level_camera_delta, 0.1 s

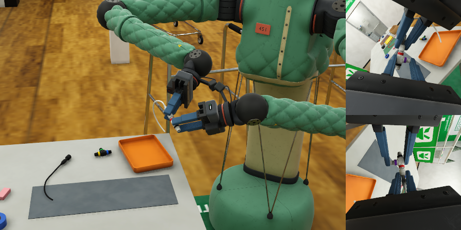R -3 580 1221, -42 45 -79, -5 -88 -47, 14. L 26 602 1192, -94 31 12, 32 78 53, 35. Camera 785, 1 43 90, 100 -1 0

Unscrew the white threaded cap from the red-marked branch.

R502500500487482533486 L500500500500499501465
